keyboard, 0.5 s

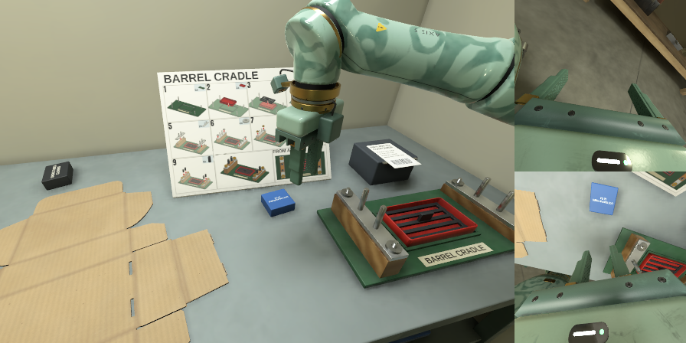R 83 234 341, 1 100 1, 71 -2 70, 34. L -284 851 -420, 29 51 -81, -82 -31 -48, 110. Base. Head -14 34. Camera 1234, 0 56 83, 100 0 0

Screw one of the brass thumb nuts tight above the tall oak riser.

R> a140 r1 s38
